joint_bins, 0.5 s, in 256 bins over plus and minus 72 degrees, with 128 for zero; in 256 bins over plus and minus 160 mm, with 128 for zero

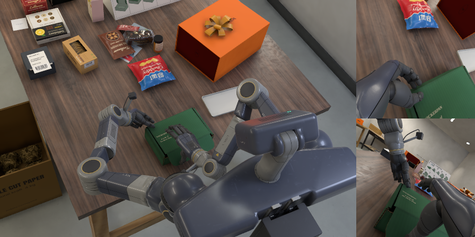R joints -5 81 -131 108 5 -95 135, 420 58 96, 50 15 -85, 85 11 52, 96, tips 15 -24 117, 21 116 118, 4 116 119, -12 117 115, -28 114 95. L joints 39 71 -99 59 120 -52 24, 563 101 74, -42 -72 -55, -86 12 50, 13, tips 15 -32 125, 23 -59 126, 6 -60 125, -10 -40 66, -21 -39 60. Torso joints 691. Base. Camera -299 502 1496, 49 -30 -82, -39 -91 10

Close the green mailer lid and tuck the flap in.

134 113 127 118 111 132 123 255 128 128 128 128 128 128 128 128 128 128 128 128 128 128 128 128 128 128 128 128 128 128 0 128 126 128 128 128 128 128 128 128 128 128 128 128 128 128 128 128 128 128
